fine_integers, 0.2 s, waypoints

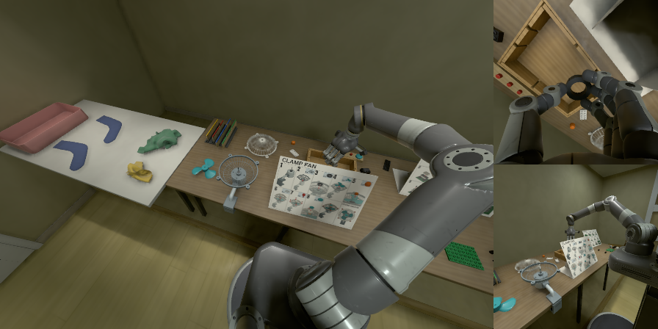R 696 -86 168, 1 0 -100, -71 70 -1, 42, tips 0 -28 175, 30 19 175, 0 37 179, -30 21 176. Base. Camera 11 181 851, 58 20 -79, 32 -95 0
69612,-8602,16833,-12119,28904,-77,4166,0,-2784,17540,3034,1949,17531,0,3713,17906,-3034,2103,17610,0,0,0

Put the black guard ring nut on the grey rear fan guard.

68921,-3509,17656,-13288,28480,-9,2647,0,-1672,17216,3034,1942,17498,0,1457,17326,-3034,2125,17604,2,-1,4
